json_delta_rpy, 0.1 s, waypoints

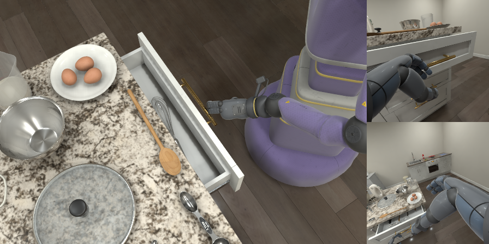R 480 -56 628, -8 76 -64, 100 9 -1, 83, tips 17 -11 104, 26 92 107, 7 92 107. L 400 327 25, 52 -36 -78, -78 -56 -27, 35, tips 17 -14 105, 26 -65 106, 7 -65 106. Camera 329 895 1084, 14 -41 -90, -97 -24 -4

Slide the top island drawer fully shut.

{"right": {"position": {"x": 0.3, "y": 0.1, "z": 0.1}, "rotation": {"roll": -0.2, "pitch": 0.2, "yaw": 0.0}}, "left": {"position": {"x": 50.6, "y": 49.0, "z": -0.8}, "rotation": {"roll": -2.5, "pitch": 3.0, "yaw": 0.7}, "grip": 0.45, "thumb": {"thumb_x": -0.4, "thumb_y": -0.3, "thumb_z": -0.2}, "index": {"index_x": 0.0, "index_y": -1.0, "index_z": -0.2}, "middle": {"middle_x": 0.0, "middle_y": -1.6, "middle_z": -0.1}}}
